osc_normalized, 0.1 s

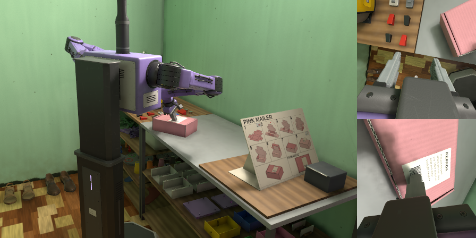R 497 -2 92, 50 1 -87, 87 3 50, 0. L 477 241 226, 53 2 -85, -45 -84 -30, 59. Base. Camera -1010 -976 649, 81 51 -30, 54 -84 4

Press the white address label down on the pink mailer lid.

[0.002, 0.000, 0.050, 0.000, 0.000, 0.000, 0.99, 0.000, 0.000, 0.000, 0.000, 0.000, 0.000, -0.27, 0.000, 0.000, 0.000]
